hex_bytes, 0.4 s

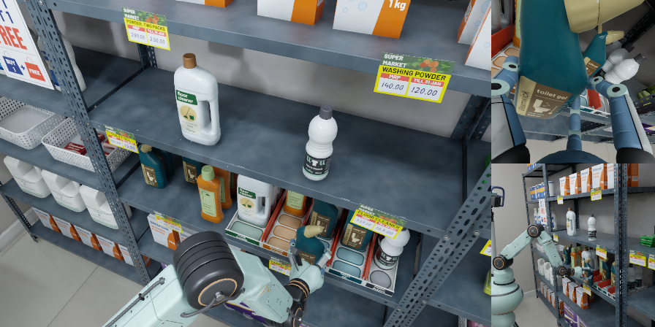R 219 928 579, 51 27 82, 85 -1 -53, 73, tips 0 -88 142, 18 14 147, -18 15 148. Base. Camera 1071, 0 69 72, 100 0 0

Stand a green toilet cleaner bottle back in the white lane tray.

849BB28E37EF7FD816977800800800800800800800800800800800800
